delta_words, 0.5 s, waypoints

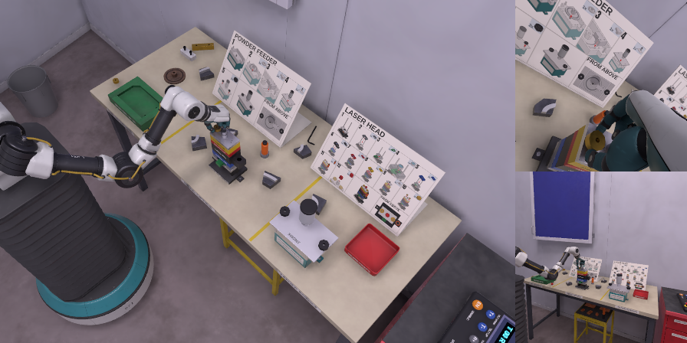R -146 1276 1030, 0 100 0, 80 0 60, 13, tips 16 26 125, 15 65 126, 6 45 70, -10 42 62, -21 40 56. Base. Camera 1503, 0 84 55, 100 0 0

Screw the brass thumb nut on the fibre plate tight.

R up 1 away 1 tipnear 1 close 4t483505499i517496499m500500500r500500499l500500500 B501500500
